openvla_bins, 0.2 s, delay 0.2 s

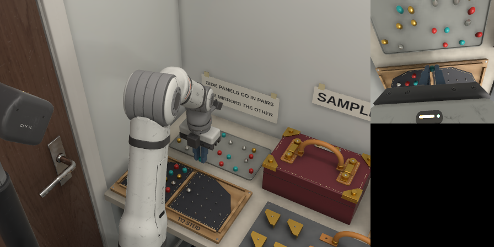R 46 101 1395, 5 75 66, 84 33 -44, 13. Camera 1849, -5 -76 -65

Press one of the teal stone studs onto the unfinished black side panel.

127 134 124 128 128 128 0
